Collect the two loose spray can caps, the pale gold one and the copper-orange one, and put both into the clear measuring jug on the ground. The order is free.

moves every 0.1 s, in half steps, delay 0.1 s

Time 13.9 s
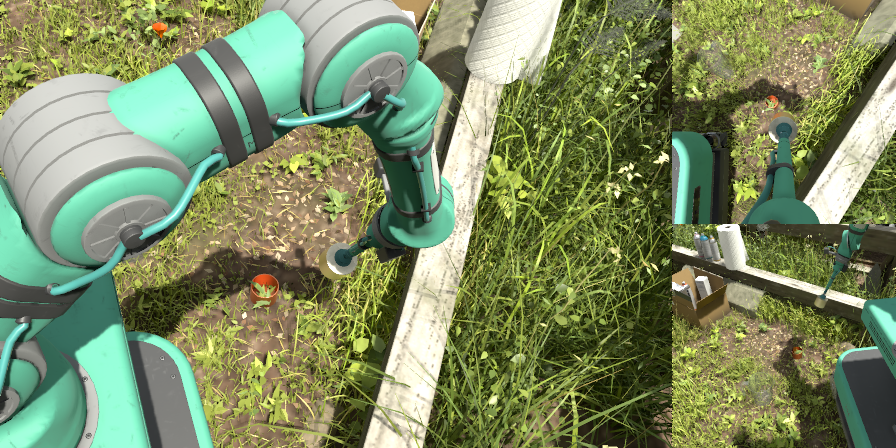C552 R537726404478591534589504545000e514573350

R408518544512510532500
R410520543510510533500
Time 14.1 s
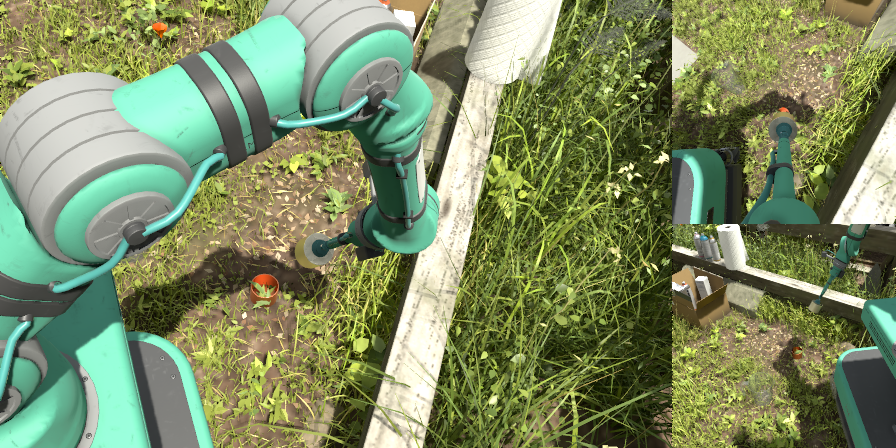C552 R527728409470587540590512541000e513577352

R410520543507508535500
R410520543503506536500
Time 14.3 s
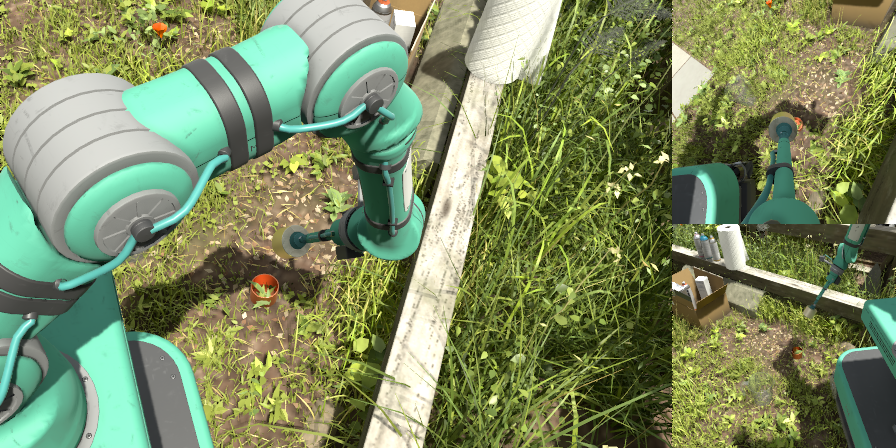C552 R514731415459579544589525538000e514585357

R410522543499506537500
R408524544496506535500
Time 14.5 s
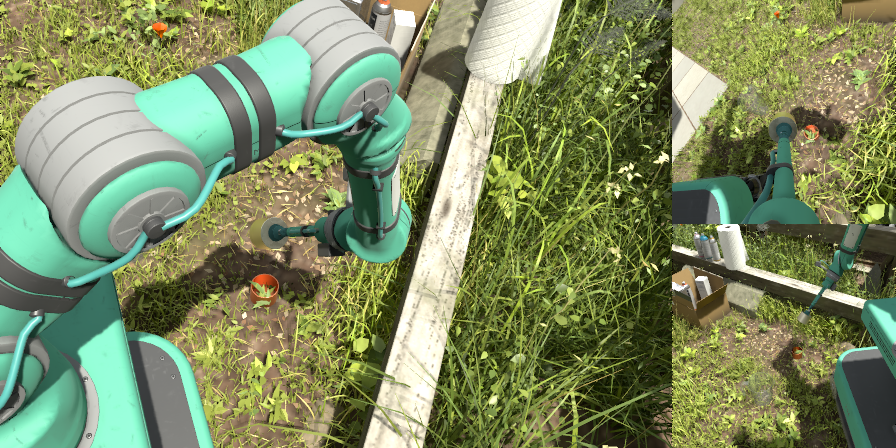C552 R507733419451575545586534537000e514588359

R408524544491504530500
R410522543484504525500
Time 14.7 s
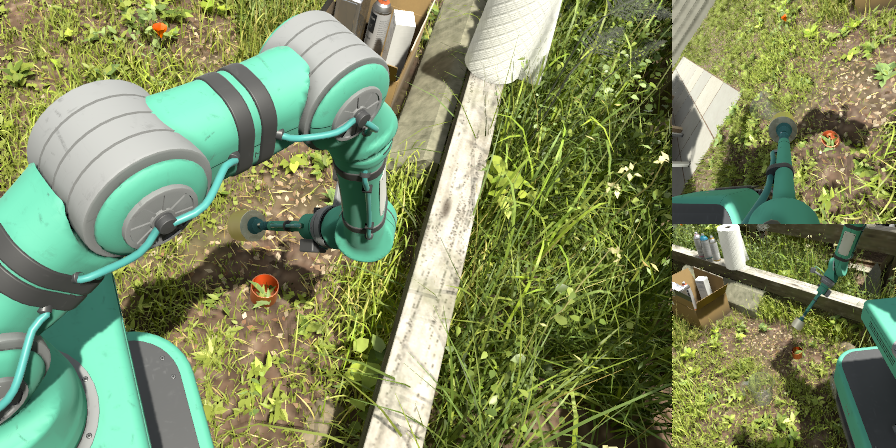C552 R494736425441567545580549533000e511598367

R410522543479504516500
R410526541475504509500
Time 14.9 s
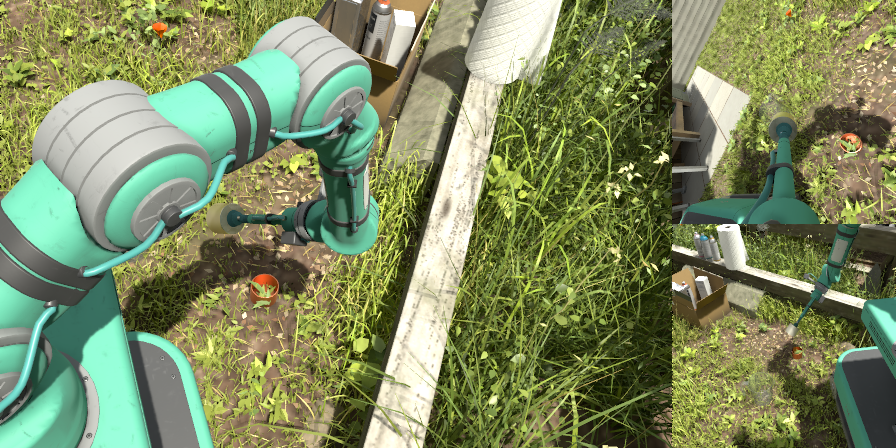C552 R486738429436565542577556530000e509600370

R410526541471504499500
R410526543468506492500
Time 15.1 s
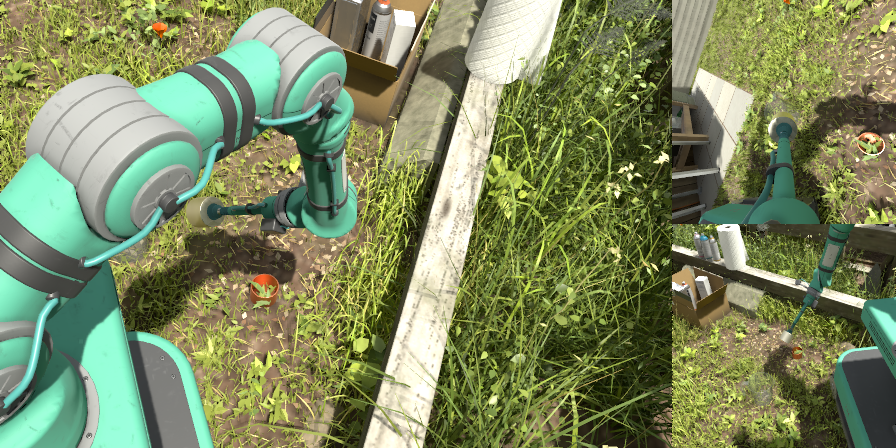C552 R476741433434566536575562523000e503602376

R413524545467506486500
R412526543470508483500
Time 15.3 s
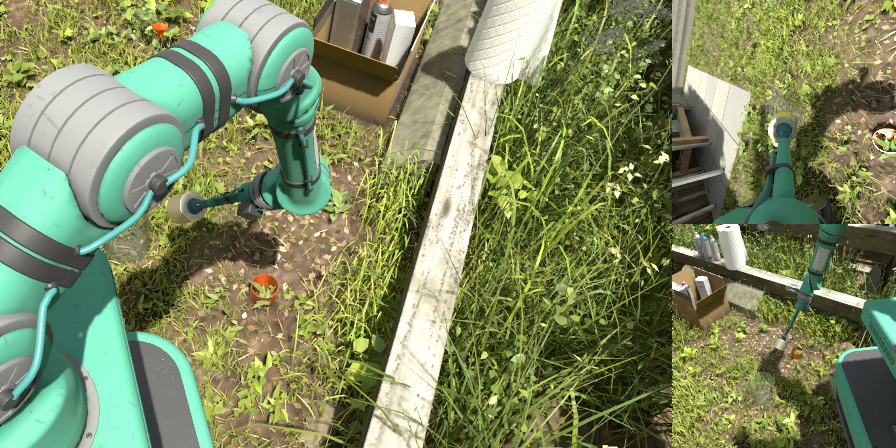C552 R466744438437572529577562514000e494601383

R410526541472510483500
R412526541474510480500
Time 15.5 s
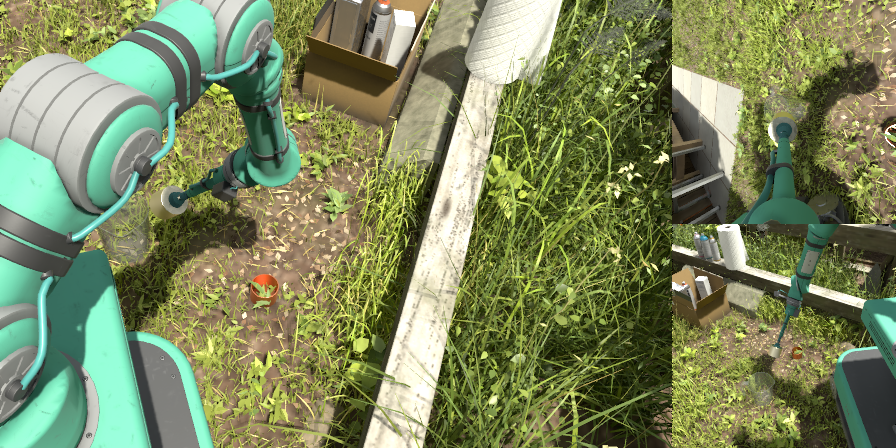C552 R454748444444581519582557503000e478600391

R420524537478508478500
R431522533483506477500
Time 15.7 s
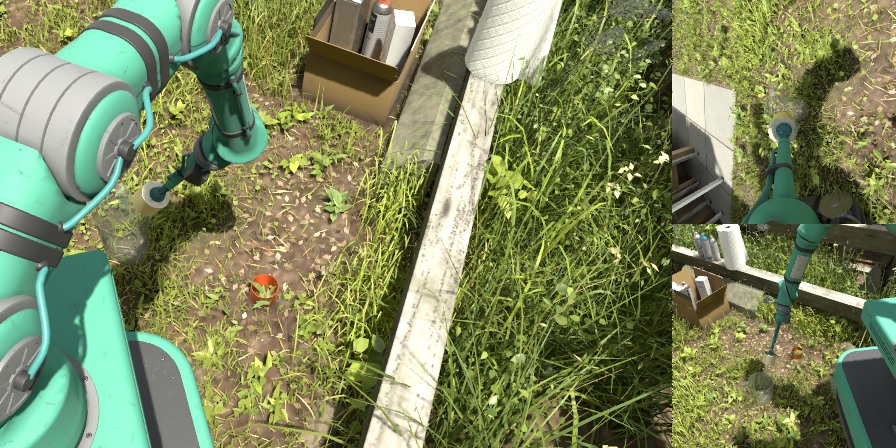C552 R447751448449585514586552496000e472601393

R450514526488506482500
R466510516493506487500
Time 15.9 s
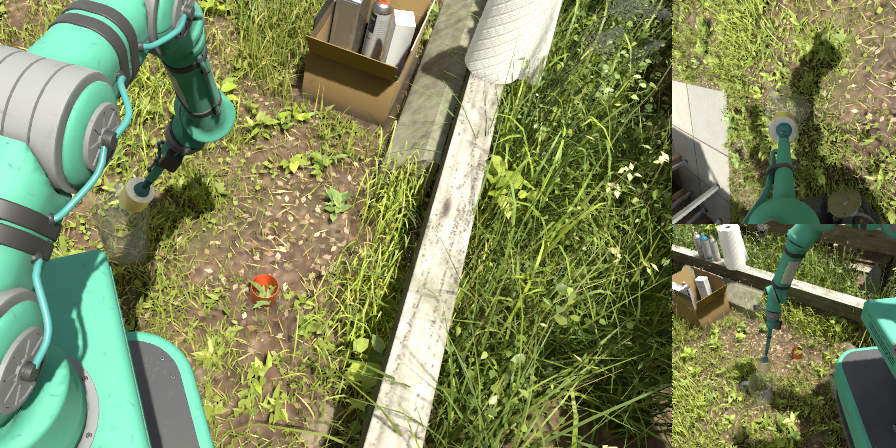C552 R439753452458590509590543491000e462601397

R483504509
Re494494509
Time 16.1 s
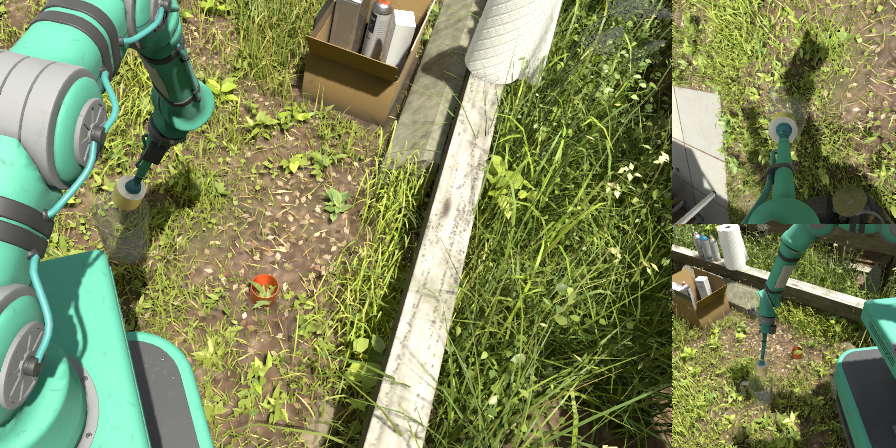C552 R434755454463593507592537488000e456602398

hold
hold
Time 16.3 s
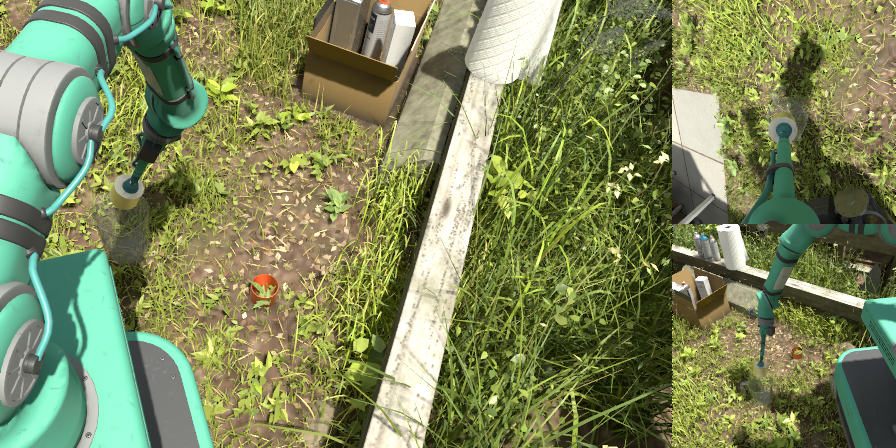C552 R434754454463593508592537488000e456601399

R489506498498500490500
R478510502496500478500
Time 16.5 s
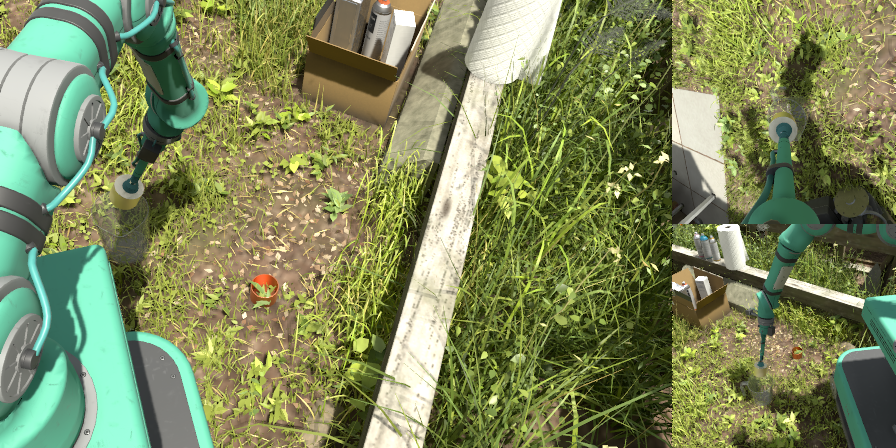C552 R434755454463593508592537488000e456601399

R468530504493500473500
R464548503493500473500
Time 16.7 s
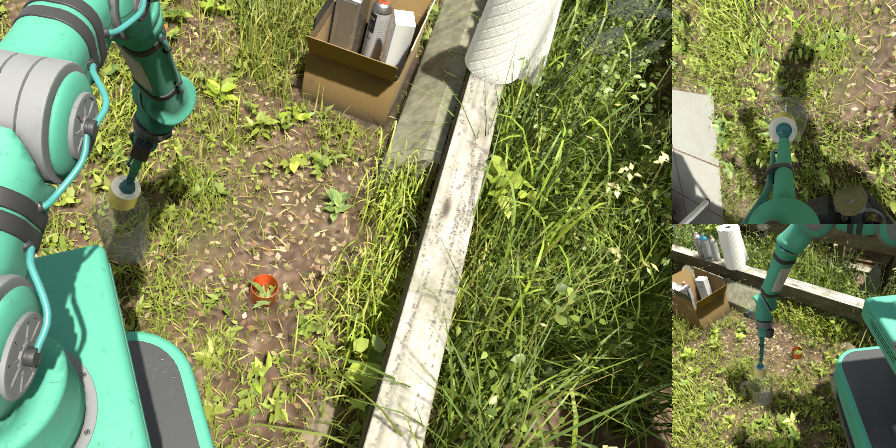C552 R431756454470595506595530487000e451601400

R474562503495500472500
R488572502497500472500
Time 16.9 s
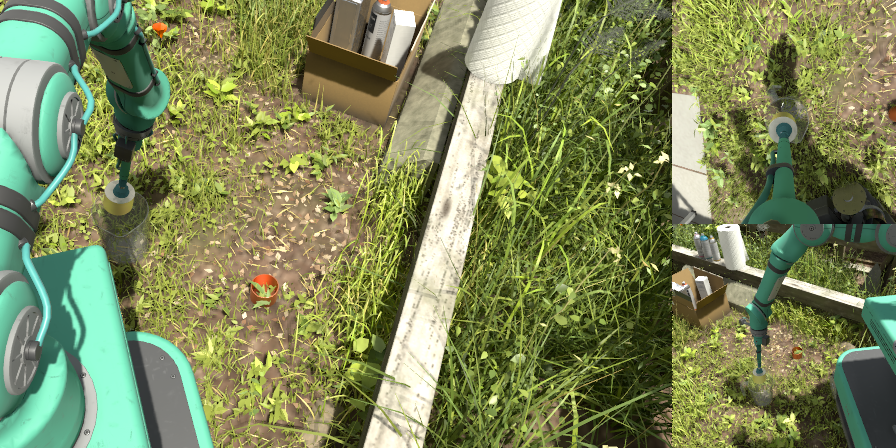C552 R427762454481598503597520487000e443605401

R498584498497500474500
R502592500499500482500
